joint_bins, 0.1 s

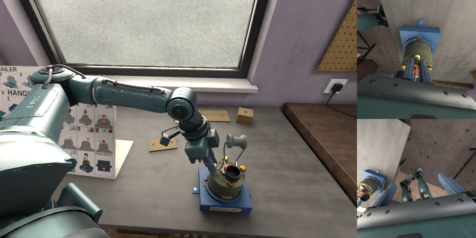R joints 108 65 -84 122 -71 105 -98, 351 -262 284, 1 0 -100, -37 -93 0, 110. L joints 87 58 -93 126 88 -61 -3, 388 122 146, 14 -41 -90, 95 33 -1, 14. Torso joints 435. Base. Camera 101 48 526, 66 44 -61, 55 -83 0

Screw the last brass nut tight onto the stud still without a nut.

128 128 128 128 128 128 128 255 126 123 132 116 145 117 82 0 128 128 128 128
